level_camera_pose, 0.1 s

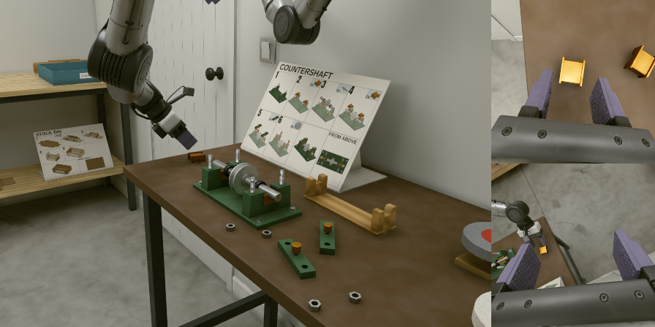R -109 -17 1451, -73 64 -22, -27 1 96, 94. L -162 370 1201, 59 76 25, 39 0 -92, 50. Base. Camera 437, 1 34 94, 100 -2 0
R473496613427564478473501596094 L460592550559576525539500408050 B500500500

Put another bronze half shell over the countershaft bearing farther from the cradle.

L460594551559577525539500408050
